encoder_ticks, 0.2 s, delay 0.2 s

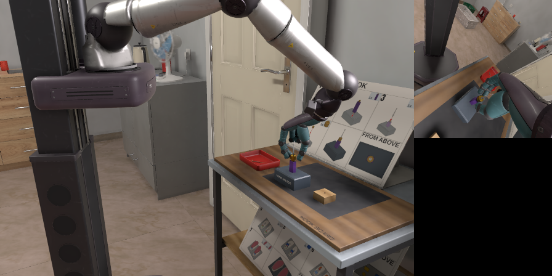R joints 28 80 40 64 -18 73 -132, 545 -4 101, 1 0 -100, -69 72 -1, 20, tips 15 29 124, 24 65 126, 6 64 125, -10 40 66, -22 39 60. Torso joints 806. Base. Camera 274 -898 461, 3 95 -32, 100 -4 -3
2366,2957,2497,2775,1848,2881,542,20,15,29,124,24,65,126,6,64,125,-10,40,66,-22,39,60,806,0,0,2048

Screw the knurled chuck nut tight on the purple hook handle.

2209,2968,2468,2711,1605,3072,127,20,15,29,124,24,64,126,6,65,125,-10,40,66,-21,39,60,806,0,0,2048
